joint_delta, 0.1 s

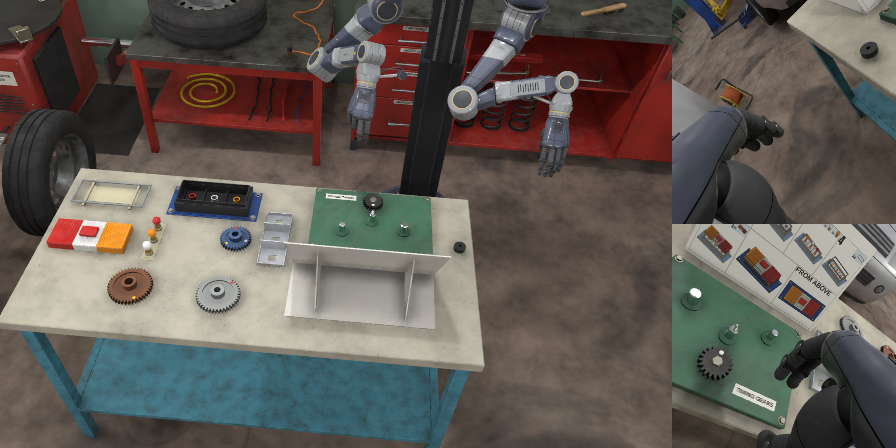R joints 74 38 -88 131 23 -93 35, 395 -203 233, 0 0 -100, 100 0 0, 49, tips 15 15 124, 24 79 125, 6 79 125, -10 40 66, -21 39 60. L joints -28 49 98 125 -13 -106 -82, 353 348 203, 0 0 -100, -100 0 0, 96, tips 15 12 123, 21 -106 124, 4 -106 125, -13 -107 122, -28 -104 102. Torso joints 684. Base. Camera 1887 -29 1416, -67 -11 -73, -20 98 4

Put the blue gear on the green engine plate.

R496500500502497497503499t500499501i500500500m500500500r500500500l499500500 L505499499498501498498500 B507465534
